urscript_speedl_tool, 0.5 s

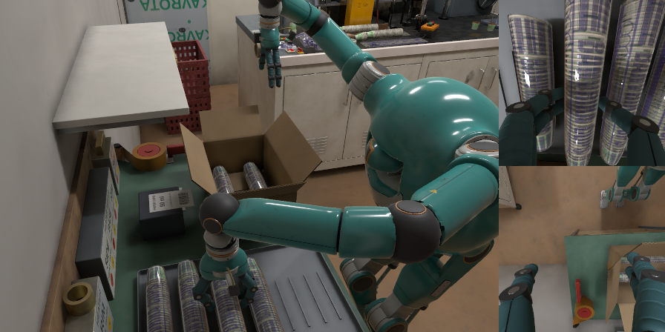R 57 444 1186, 0 100 2, 25 2 -97, 126, tips 0 -75 146, 12 74 147, -12 74 147. L -50 671 504, 1 100 0, -97 1 -25, 46, tips 0 31 145, 12 -32 146, -12 -32 147. Base. Camera 727, 0 56 83, 100 0 0

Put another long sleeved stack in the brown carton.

speedl(in_tool([0.000, 0.000, 0.000, 0.00, 0.00, 0.00]), a=5) # right
rq_move(0) # right
set_thumb([0.000, 0.000, 0.000]) # right
set_index([0.000, 0.000, 0.000]) # right
set_middle([0.000, 0.000, 0.000]) # right
speedl(in_tool([0.029, -0.063, -0.205, 0.00, 0.00, 0.00]), a=5) # left
rq_move(191) # left
set_thumb([0.000, 0.000, 0.000]) # left
set_index([0.000, 0.000, 0.000]) # left
set_middle([0.000, 0.000, 0.000]) # left
set_base([0.000, 0.000, 0.000])
